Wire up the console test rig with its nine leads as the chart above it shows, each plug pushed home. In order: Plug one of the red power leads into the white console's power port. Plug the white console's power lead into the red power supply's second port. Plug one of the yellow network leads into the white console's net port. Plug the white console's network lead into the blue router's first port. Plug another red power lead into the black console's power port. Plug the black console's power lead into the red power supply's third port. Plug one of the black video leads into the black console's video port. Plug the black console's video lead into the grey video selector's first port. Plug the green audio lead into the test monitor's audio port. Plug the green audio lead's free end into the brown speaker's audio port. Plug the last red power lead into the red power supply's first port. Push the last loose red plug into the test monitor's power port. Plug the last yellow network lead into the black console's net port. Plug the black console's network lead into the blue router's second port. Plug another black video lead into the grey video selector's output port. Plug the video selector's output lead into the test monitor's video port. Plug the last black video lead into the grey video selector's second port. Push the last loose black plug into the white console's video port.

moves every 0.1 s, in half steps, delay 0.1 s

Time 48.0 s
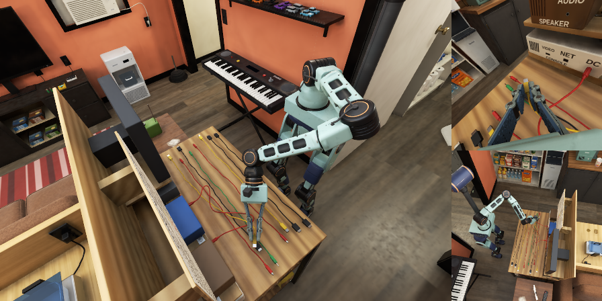C548 R507702325491565424401500512013e590614372

R496494507500538500500
R493494506502538500500
R491494504502536501500
R486496503500536502500
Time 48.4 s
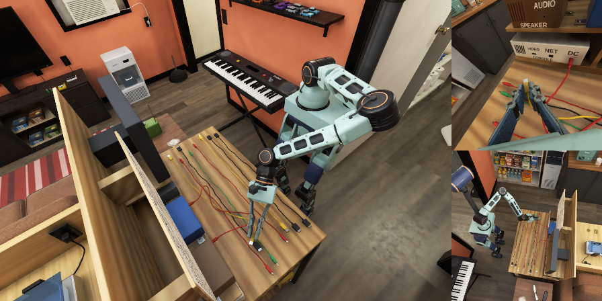C548 R506701326470565430408500539013e601609374

R484496502500538500500
R480498501500538500500
R474500496500536500500
R461504485502536500500
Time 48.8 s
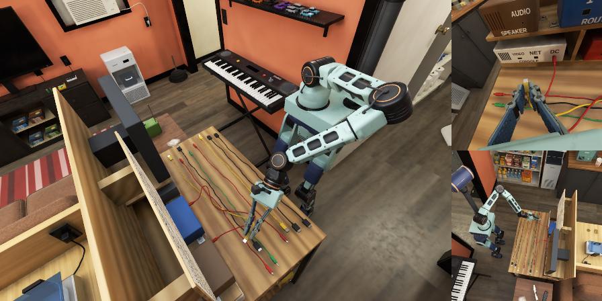C548 R502700327452565441423500563013e609606376

R450508473504534499500e474502494
R445512468502522500500
R446514466501512498500
R456512474501506498500
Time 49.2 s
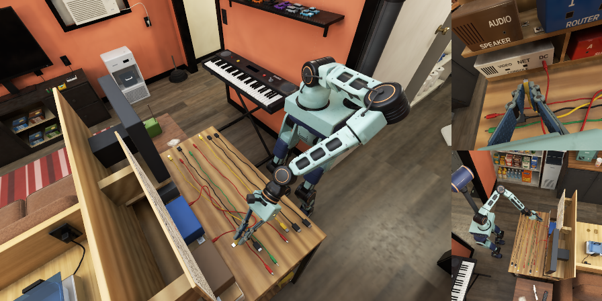C548 R492702322440566455440499580013e603606375

R470508481500504498500
R487504491
hold
hold
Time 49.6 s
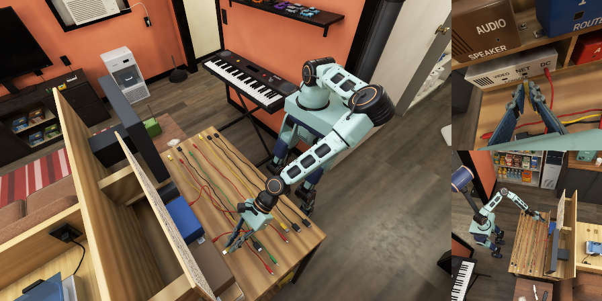C548 R485704317439567457443500582013e594605374

hold
R495500495500500502500
R490500492
R487500491
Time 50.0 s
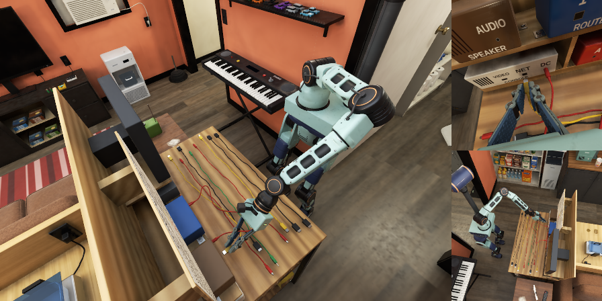C548 R485704317439566457443500582013e594606374

R487500491
R490500492
R492498494
R491498496
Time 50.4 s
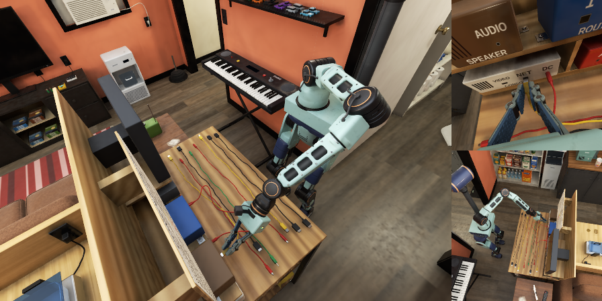C548 R483704315438566457443500582013e591606374

R490500494
hold
hold
R497500497498500500500
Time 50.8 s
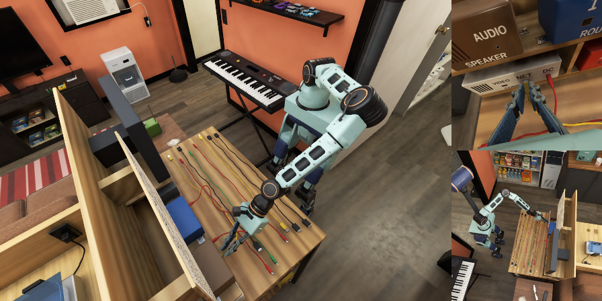C548 R481703314438566458443499582013e589605374

hold
hold
R492500492
R485498489
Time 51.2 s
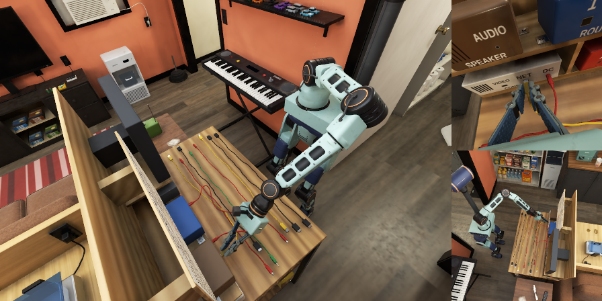C548 R481703314438566457443500582013e589606374

R482498486
R478498485
R480498484
hold
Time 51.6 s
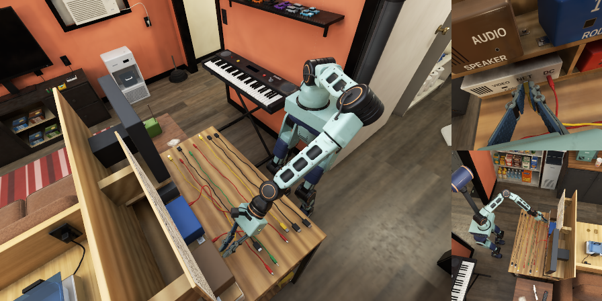C548 R480703313439567458443499582013e585604374

R492498494
R497498497
R502498500
R504500501
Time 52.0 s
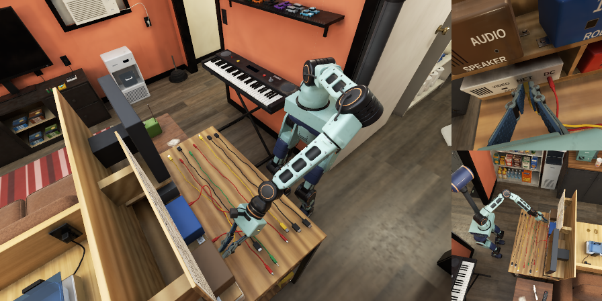C548 R479704313439567457443500582013e586605374

hold
R504498501
hold
hold
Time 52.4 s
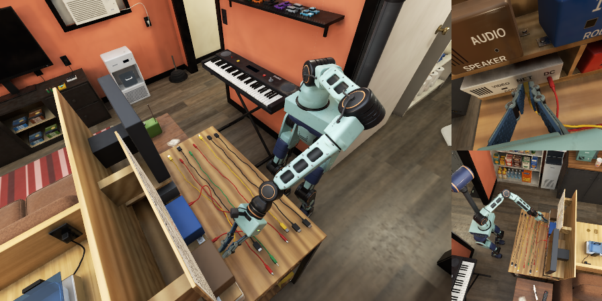C548 R479704313438566457443500582013e587607373

R504498501500500500510
hold
hold
hold
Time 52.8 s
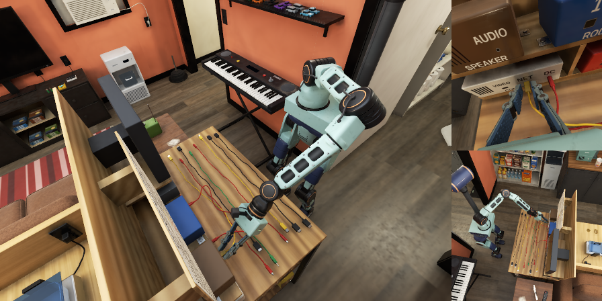C548 R480703313438566457443500582023e588606374

R508492506
R522474515
R531460534500504500500e538456513
R531452558500510502500e547450517
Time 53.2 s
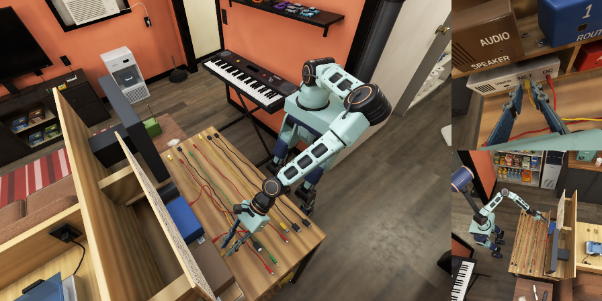C548 R483700315438566457443500582023e591604374

R520460580500518502500e547458517
R505476596500526500500e544478512
R491490605500532500500e537494507
R486492609500534502500e526498506
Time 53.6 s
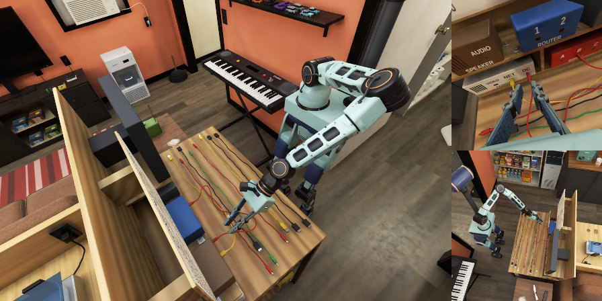C548 R486692334432565466456500590023e601596378

R481494608500534502500e511498503
R474496603500532502500e494492501
R465498601502532500500e475490500
R459500601502534500500e463488499
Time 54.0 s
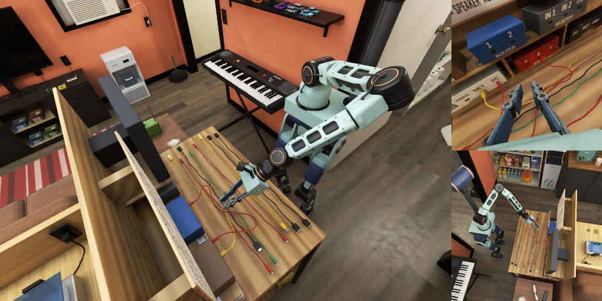C548 R481691357425564484479500598023e605595378

R454502596500534500500
R449504593500532500500
R442504591502532500500
R441506587502530500500
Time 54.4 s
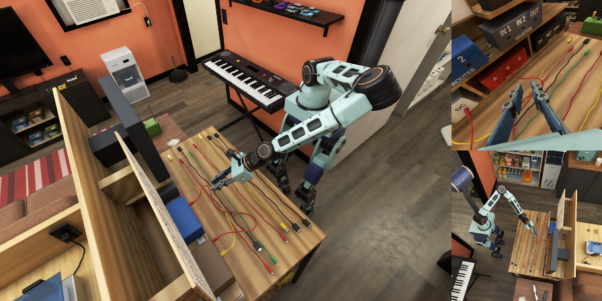C548 R469692378424564503504500600023e595593378

R441506587500530500500
R443506586500530500500
R443504586500532500500
R441504587500532500500
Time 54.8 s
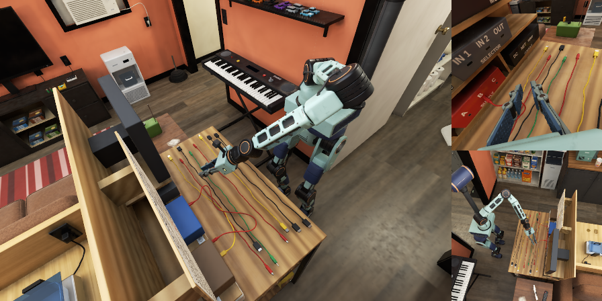C548 R456693397426564521527500596023e576591379

R441506585500530500500e412498528
R443506586500530500500e410496537
R443506584500530500500e408498543
R439508585500530500500e408508545
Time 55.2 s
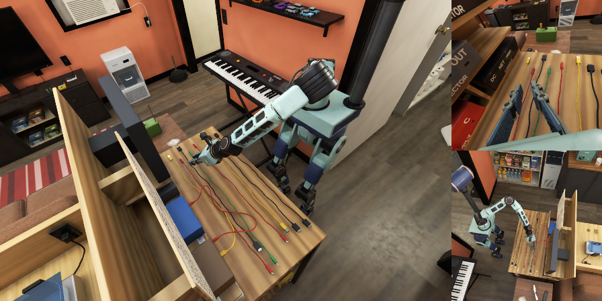C548 R442694415433564538549500587023e556589386

R435514578500530500500e404514555
R429518569500530500500e402524561
R419528557500528500500e402548561
R416540537500524500500e407566564
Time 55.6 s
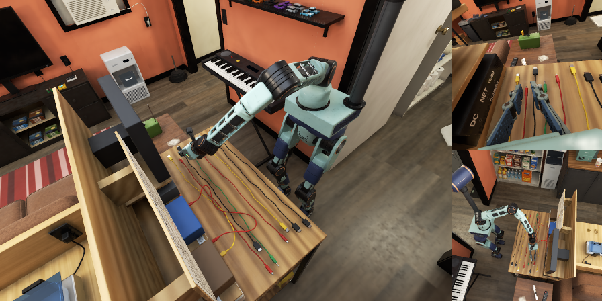C548 R427697432444564553568499573023e534593397

R420542520500520500500e417578564
R429538505499514502500e434578558
R446532497499508502500
R462522497499506502500
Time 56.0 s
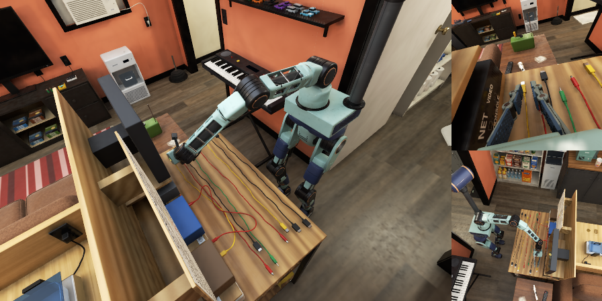C548 R411706436453564560579499562023e515609411

R476514496
hold
R498500499500498500500
R500498498
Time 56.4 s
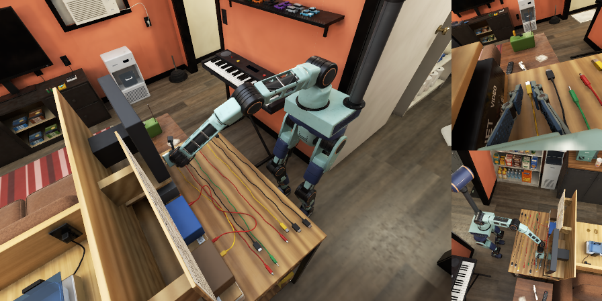C548 R406709435454564561580500560023e511619415

hold
hold
R499512504
R498522509500498500500
R498530509
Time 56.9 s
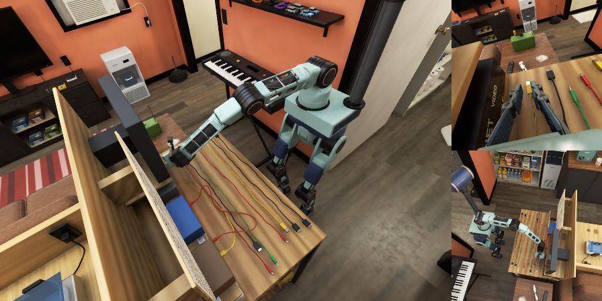C548 R406709435454564561580500560023e511619415

R499526504
R498522500
R500516500
hold
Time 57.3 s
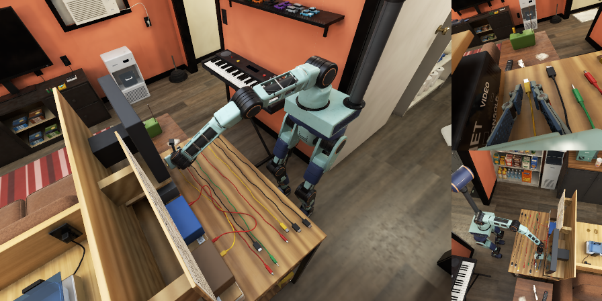C548 R406715437454564561579499561023e510624416

R500502500
hold
R500500500500498500477
hold
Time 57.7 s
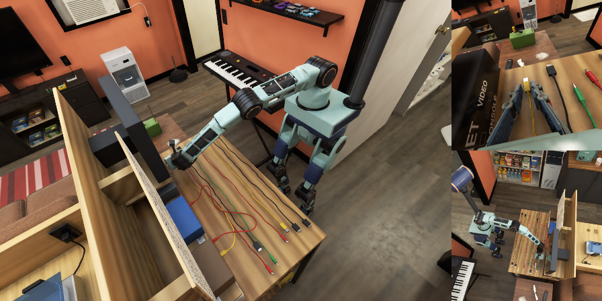C548 R406716437453564561579500561023e510624416

hold
hold
hold
hold
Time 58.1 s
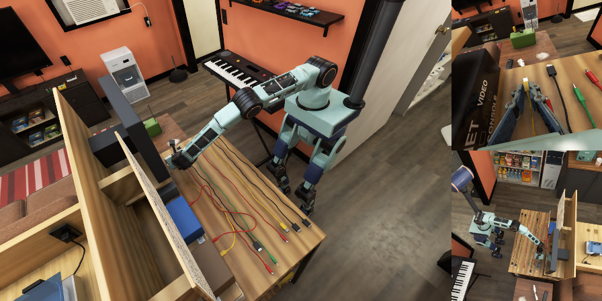C548 R406716437453564560579500562013e510624416

hold
hold
R511480503500498500500
R526460504500494502500
R547442497500486500500e543398458
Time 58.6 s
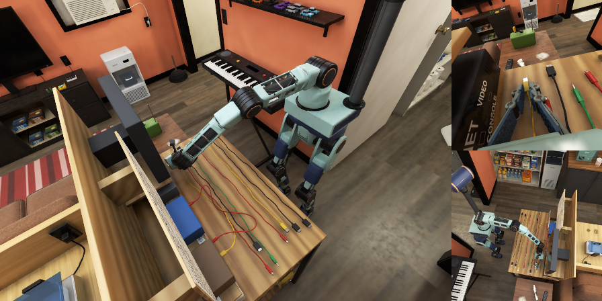C548 R407715437452564560578500562013e510621415

R563438487500480500500e560388452
R573444472500476500500e572398451
R579456462501472498500e582420447
R577462454501470498500
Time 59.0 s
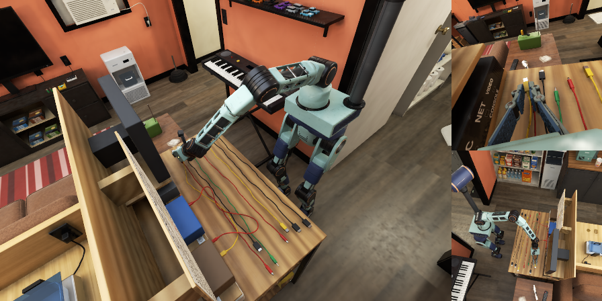C548 R419702434443564551567501574013e523597405

R579462452502470500500
R576464448502470500500
R572466441502470500500
R565470437502470500500
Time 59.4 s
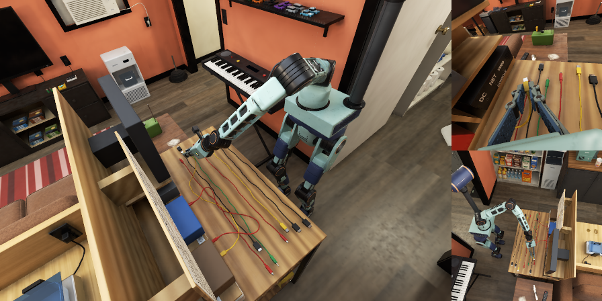C548 R437694423432564536547500588013e546586393

R561472431502468500500
R555474424500468500500e634560434
R552474419500468500500e620554454
R548476418500468502500e601538475
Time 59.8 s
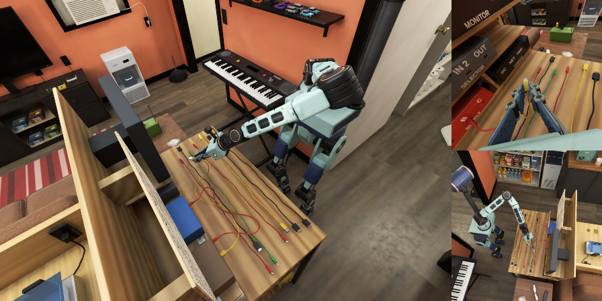C548 R451687408426565519524500597013e574593379

R547476414500466502500e591532486
R547478414500466500500e579524493
R547478414500468500500
R545478415500468500500
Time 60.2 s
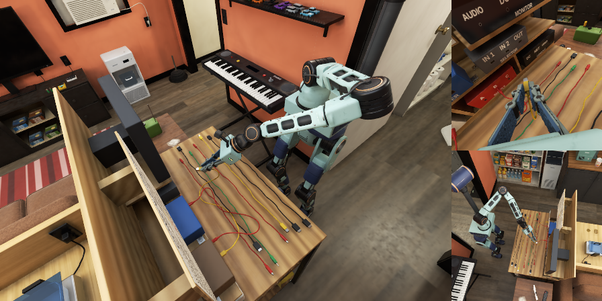C548 R463682390424565500499500600013e595600376

R547478414500466500500
R547478416500466500500
R549478414498466500500
R546478412498466500500
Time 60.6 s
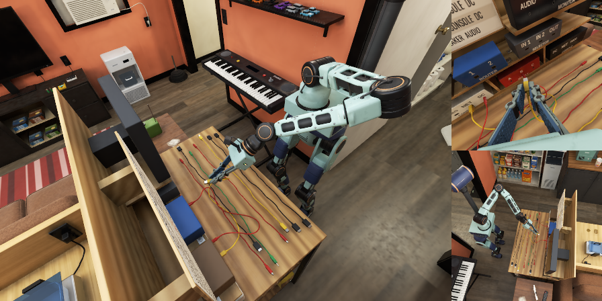C548 R474677371426564481474499597013e608601377

R540480414500468500500
R510490415500470500500
R477502417498474500500
R456512437498482500500
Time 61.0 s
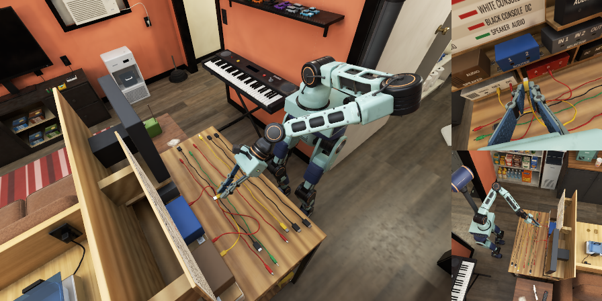C548 R482673352432564464452499588013e612602378

R451514459498488500500
R459512475
R471510484499496502500
R484504494
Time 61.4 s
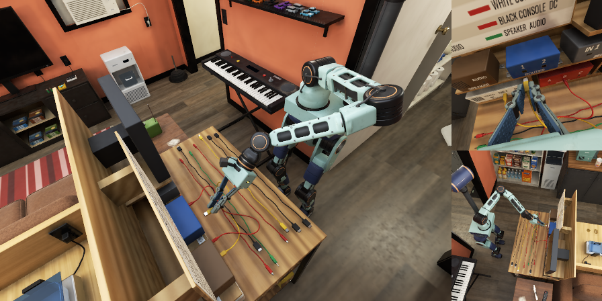C548 R472675341437564457443500582013e601606375

hold
hold
hold
hold
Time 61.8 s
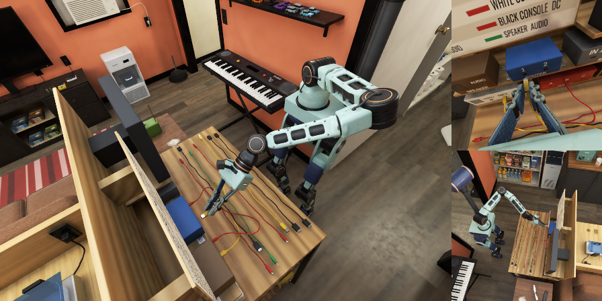C548 R470676340436563456442499582013e600608374

hold
R495500495500500498500
R490500492501500498500
R485502491
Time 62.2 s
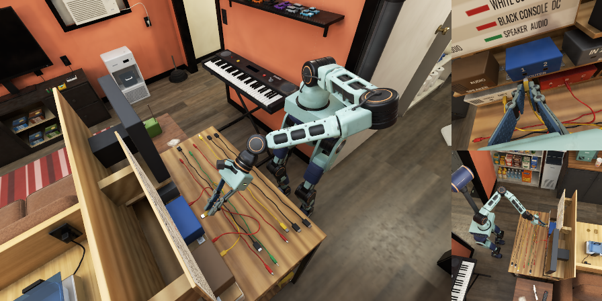C548 R470676340437563456442500582013e599608374

R488500493
R490500494
R492500494
R492500494
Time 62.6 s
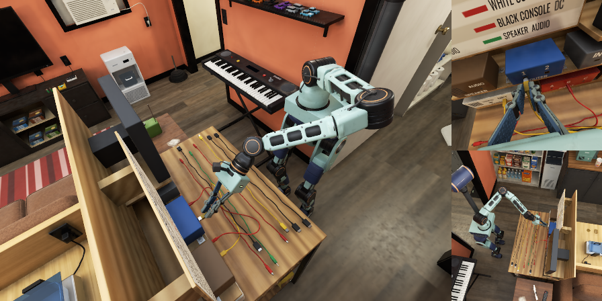C548 R467676338437564456442499582013e596607374

R492500494
hold
hold
hold
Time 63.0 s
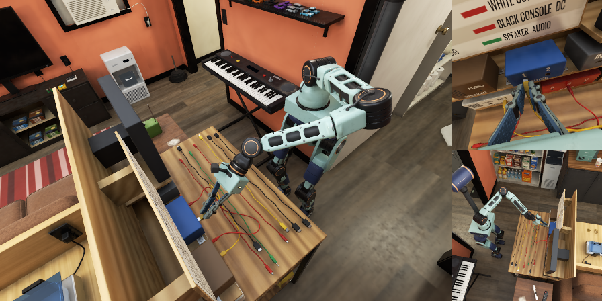C548 R466676337437564456442499582013e595607374

hold
hold
R490500492
R483498488
R480498486
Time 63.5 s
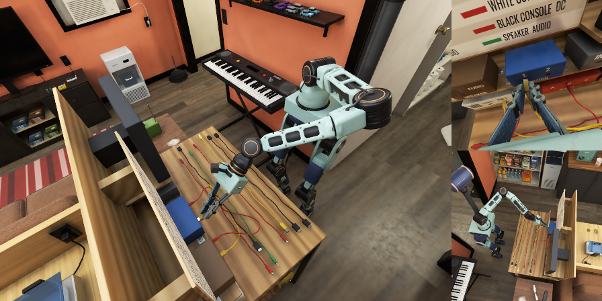C548 R466676337437564456443499582013e594607374

R478498485
hold
hold
R490500492
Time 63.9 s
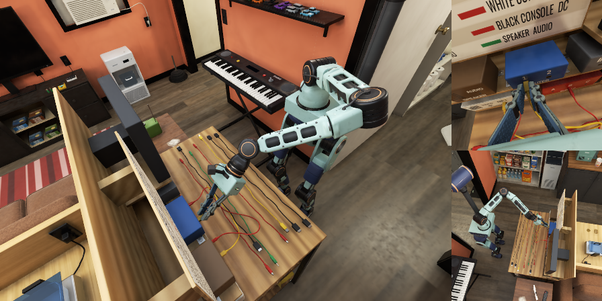C548 R465676336438565457442499582013e592606374

R495500497
R500500498
R502500501
hold
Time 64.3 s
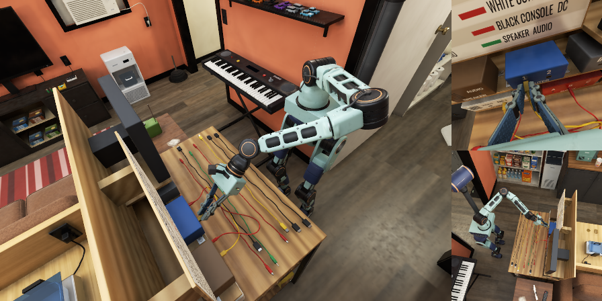C548 R465676336437564456442500582013e593607373

hold
R502500501500500500510
hold
hold
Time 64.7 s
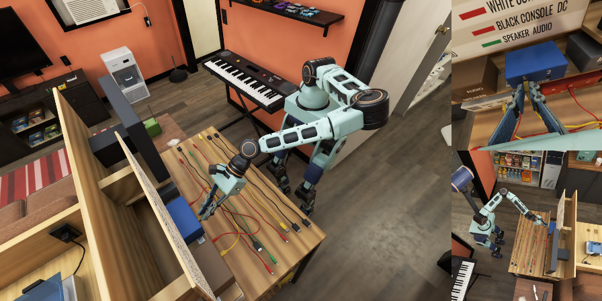C548 R465676336437564456442499582014e593607373

hold
R502496501
R515482509
R526468520
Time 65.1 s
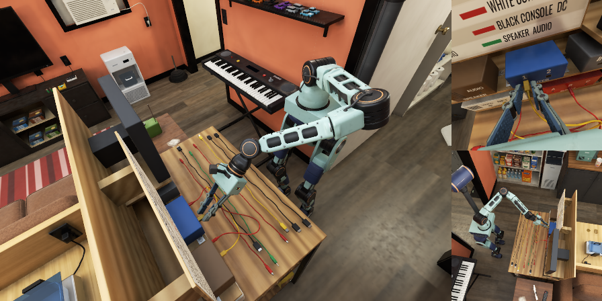C548 R465676336437564456442499582023e594607374

R535462543500508500500
R536468563500518500500
R525488576500526500500
R508510582501532498500
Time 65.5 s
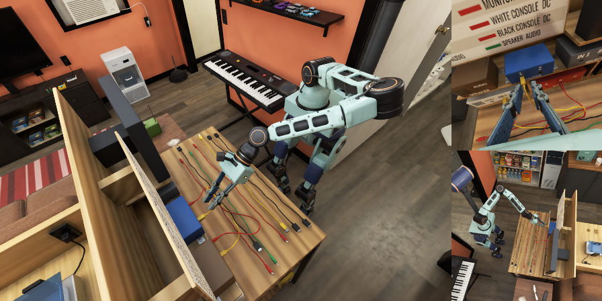C548 R472668345434564460448500585023e603600377

R500522584501536498500
R496524583502538500500
R489524581500536500500
R482526579500536500500
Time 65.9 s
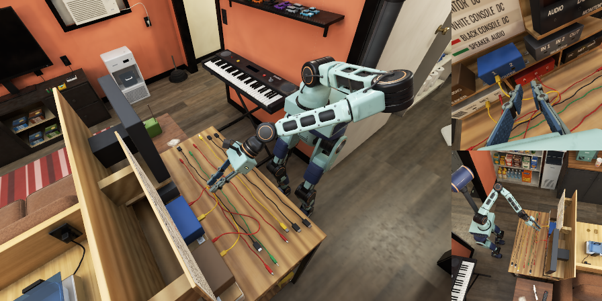C548 R472672364427564478471500596023e606597378

R474528579502538500500
R472526571502536500500
R473522556502528500500
R479516540500520500500e439454519
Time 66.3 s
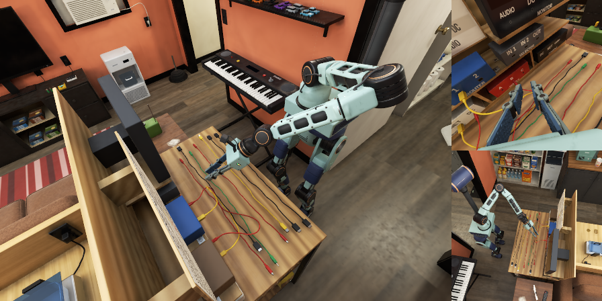C548 R467678380423564499498500600023e598591379

R481514533500518500500e464492503
R478514536500518498500e492550477
R469522551500524498500
R460526562500532500500
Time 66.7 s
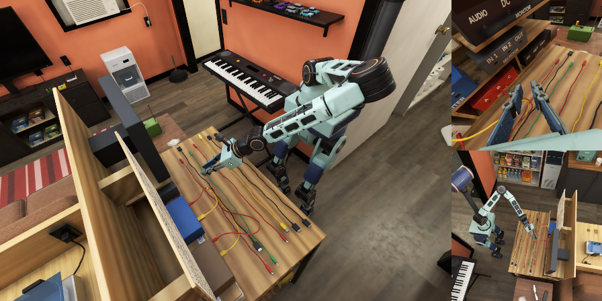C548 R462681389424565510513500599023e590591379

R453530567500536502500
R451532568500536502500
R446536567500536500500e438608493
R444538565500534500500
